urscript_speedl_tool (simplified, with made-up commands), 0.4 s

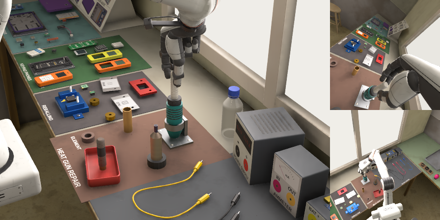R 21 642 1236, 1 100 0, -23 0 97, 27, tips 21 41 176, 34 89 178, 9 89 178, -14 60 82, -31 59 74. Camera 844, 0 52 85, 100 1 0

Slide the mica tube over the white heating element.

speedl(in_tool([0.036, 0.021, -0.106, 0.00, 0.00, 0.00]), a=5)
rq_move(160)
set_thumb([0.002, -0.012, 0.000])
set_index([0.000, 0.016, 0.001])
set_middle([-0.001, 0.012, 0.000])
set_ring([0.000, -0.001, 0.016])
set_little([0.003, -0.009, 0.014])
